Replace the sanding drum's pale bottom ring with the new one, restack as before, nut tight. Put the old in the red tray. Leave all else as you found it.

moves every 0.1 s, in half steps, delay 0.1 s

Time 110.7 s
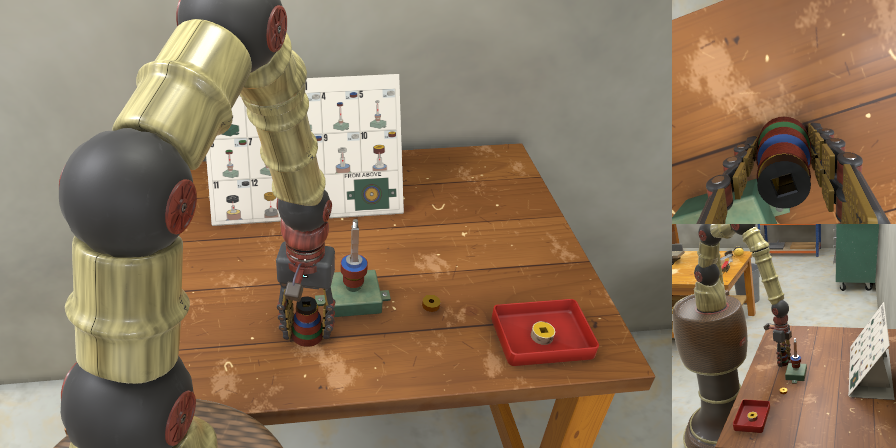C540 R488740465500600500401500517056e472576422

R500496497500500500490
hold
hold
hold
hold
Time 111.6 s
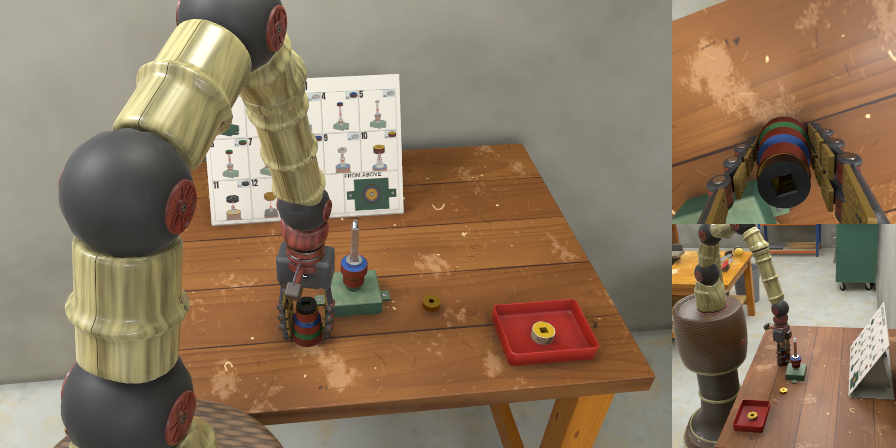C540 R488740465500600500401500517056e472576422

R500422500
R502404501
R503398502
R507394508
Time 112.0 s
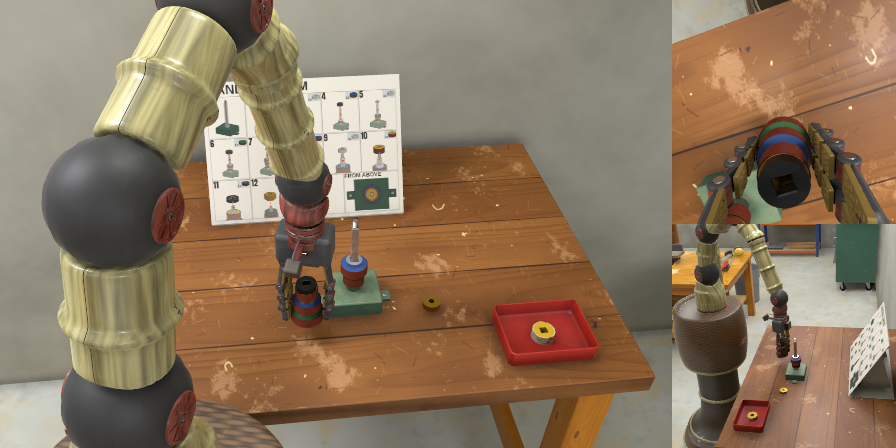C540 R488725465500600500401500517056e468566413

R511396508
R515398514
R518400519
R528406529
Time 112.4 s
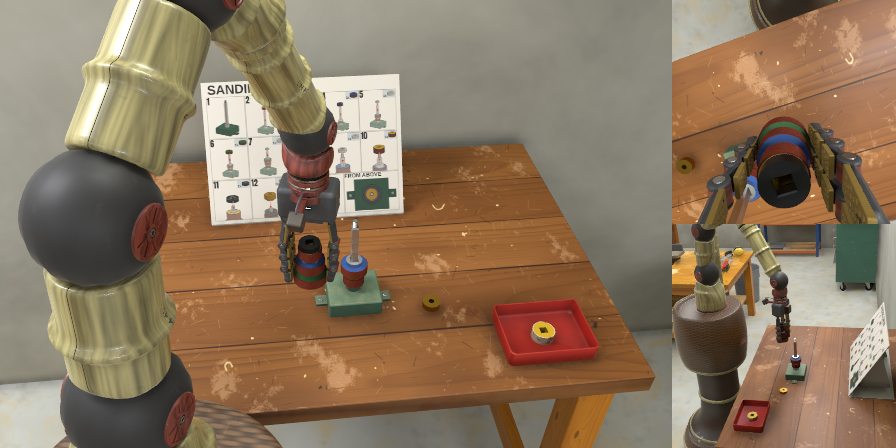C540 R490703468500600500401500517056e464556401

R537418538
R547444548
R554470555
R556492559
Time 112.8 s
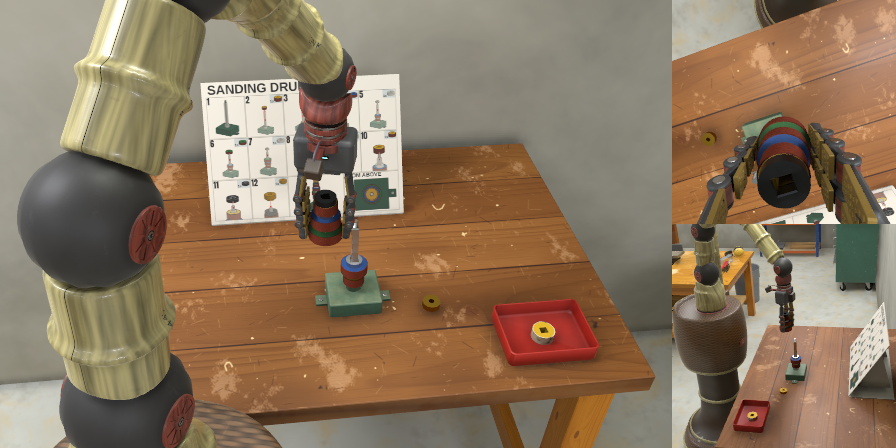C540 R497687476500600500401500517056e465553399

R554504555
R535510536
R516512515
R504506501
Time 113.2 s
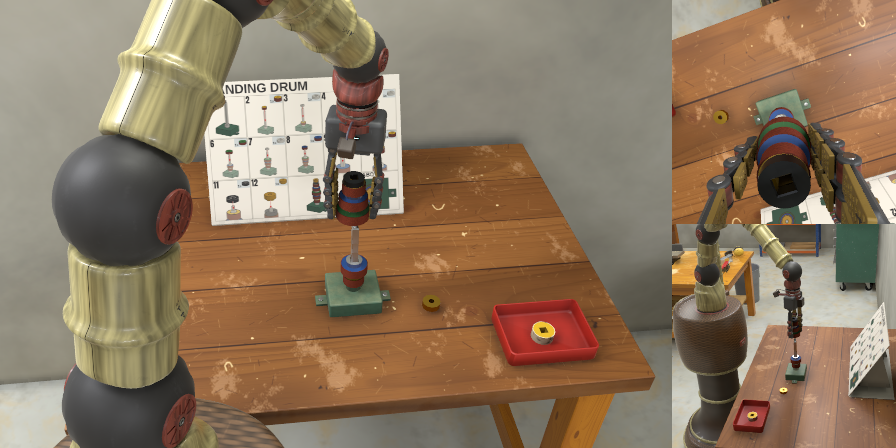C540 R508688487499600499401499517056e472558408

R500498497
hold
hold
hold
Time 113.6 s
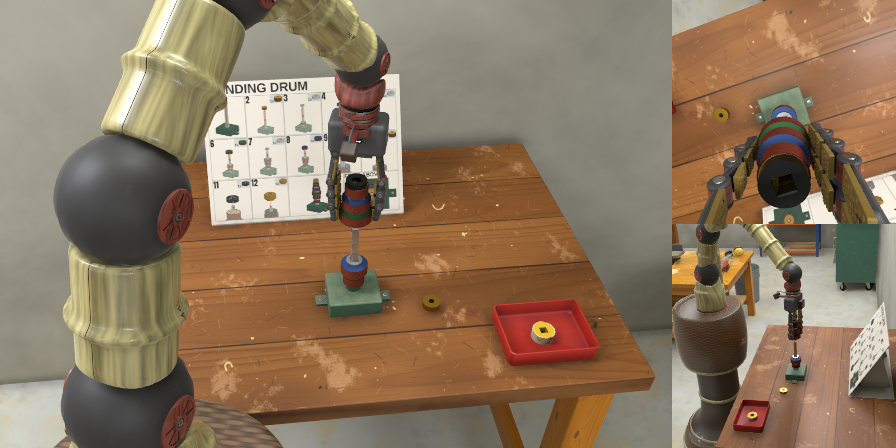C540 R509689488500600500401500517056e472559409

hold
R498502499
R499510502
R499518502
